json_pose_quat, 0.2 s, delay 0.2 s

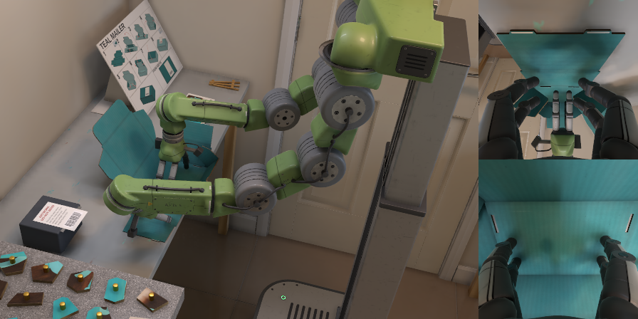R 526 9 15, 0 0 -100, -1 100 0, 126, tips 19 -73 147, 18 74 147, -18 74 146, -18 -73 147. L 516 179 39, -3 -67 -74, 100 -5 0, 61, tips 19 39 147, 18 -38 147, -18 -38 147, -18 34 146. Base. Camera 63 1290 1135, 16 -78 -61, -96 -26 7
{"right": {"position": [0.526, 0.009, 0.015], "rotation": [0.000, 0.004, -1.000, 0.001], "gripper": 0.126, "thumb": [0.019, -0.073, 0.147], "index": [0.018, 0.074, 0.147], "middle": [-0.018, 0.074, 0.146], "ring": [-0.018, -0.073, 0.147]}, "left": {"position": [0.516, 0.179, 0.039], "rotation": [0.248, 0.675, 0.645, -0.260], "gripper": 0.061, "thumb": [0.019, 0.039, 0.147], "index": [0.018, -0.038, 0.147], "middle": [-0.018, -0.038, 0.147], "ring": [-0.018, 0.034, 0.146]}, "base": [0.000, 0.000, 0.000]}

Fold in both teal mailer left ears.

{"right": {"position": [0.540, 0.012, 0.006], "rotation": [0.000, 0.013, -1.000, 0.001], "gripper": 0.116, "thumb": [0.018, -0.068, 0.148], "index": [0.018, 0.066, 0.149], "ring": [-0.018, -0.069, 0.148]}, "left": {"position": [0.536, 0.178, 0.037], "gripper": 0.076, "thumb": [0.019, 0.044, 0.147], "index": [0.018, -0.044, 0.147], "middle": [-0.018, -0.045, 0.147], "ring": [-0.018, 0.054, 0.147]}}
